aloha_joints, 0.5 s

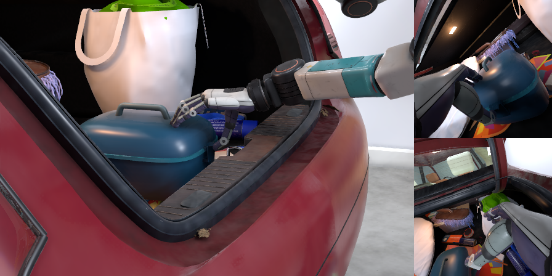R joints 69 12 -52 105 16 -82 110, 637 100 439, 40 70 -59, 87 -48 1, 93, tips 15 -10 122, 21 103 119, 4 105 123, -13 105 119, -28 101 98. L joints 8 56 -24 105 -19 -41 81, 565 393 134, 51 14 -85, -82 -21 -52, 83, tips 14 -5 123, 21 -101 120, 3 -105 122, -13 -99 119, -28 -96 101. Torso joints 276. Camera 36 1575 483, 38 -88 -27, -92 -39 -3
[0.143, 0.973, -0.415, 1.830, -0.330, -0.708, 1.406, 0.89, 0.014, -0.005, 0.123, 0.021, -0.101, 0.120, 0.003, -0.105, 0.122, -0.013, -0.099, 0.119, -0.028, -0.096, 0.101, 1.206, 0.211, -0.909, 1.828, 0.287, -1.439, 1.925, 1.00, 0.015, -0.010, 0.122, 0.021, 0.103, 0.119, 0.004, 0.105, 0.123, -0.013, 0.105, 0.119, -0.028, 0.101, 0.098, 0.276]

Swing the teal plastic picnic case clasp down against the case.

[0.157, 0.969, -0.429, 1.815, -0.307, -0.711, 1.395, 0.57, 0.016, -0.024, 0.121, 0.021, -0.087, 0.123, 0.004, -0.090, 0.123, -0.013, -0.093, 0.120, -0.028, -0.093, 0.103, 1.208, 0.209, -0.910, 1.822, 0.288, -1.437, 1.924, 1.00, 0.015, -0.010, 0.122, 0.021, 0.103, 0.119, 0.004, 0.105, 0.123, -0.013, 0.105, 0.119, -0.028, 0.101, 0.098, 0.276]
